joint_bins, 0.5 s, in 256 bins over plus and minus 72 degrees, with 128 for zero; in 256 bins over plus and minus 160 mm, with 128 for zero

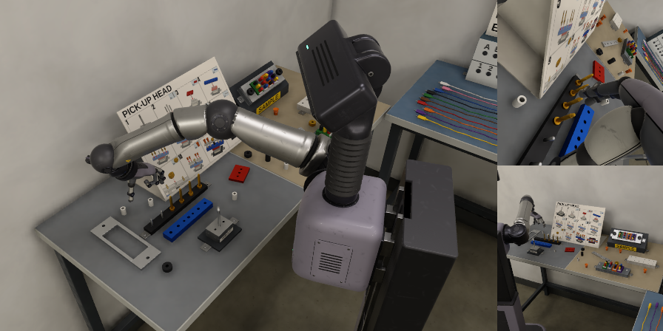R joints 114 1 28 53 129 95 -37, 568 -143 974, 0 0 -100, -43 -90 0, 81, tips 13 -10 103, 20 89 104, 5 90 105, -8 34 56. Torso joints 785. Base. Camera 49 644 1833, 21 -73 -65, -96 -28 0

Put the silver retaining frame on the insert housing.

128 128 128 129 128 128 128 255 128 128 128 128 128 128 128 128 128 128 128 128 128 148 185 134
